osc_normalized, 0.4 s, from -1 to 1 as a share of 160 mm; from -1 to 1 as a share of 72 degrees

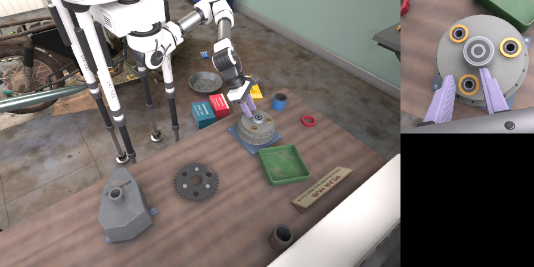R 647 167 96, 51 21 -83, 38 -93 0, 33. Base. Camera 1015 -418 740, -49 43 -76, 67 75 0

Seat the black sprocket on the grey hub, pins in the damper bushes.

[0.031, -0.282, 0.176, 0.000, 0.001, -0.007, -0.32, 0.000, 0.000, 0.000]
